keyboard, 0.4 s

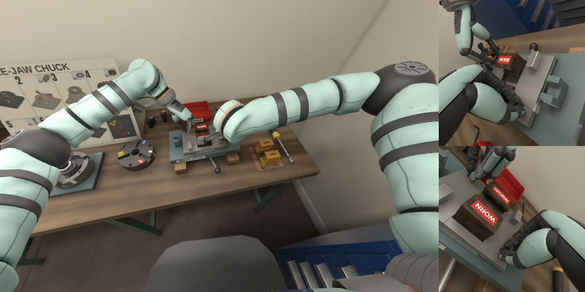R 11 398 321, 1 100 -1, -15 1 99, 0, tips 13 31 104, 13 49 106, 5 37 58. L -116 398 366, -1 100 0, -96 -1 29, 0, tips 11 -29 104, 14 -47 106, 5 -37 57. Base. Camera 490, 1 80 59, 100 -1 0

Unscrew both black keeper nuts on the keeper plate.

R> q45 middle 0 0 -4 L> q45 thumb 1 0 -1 middle 0 0 -1
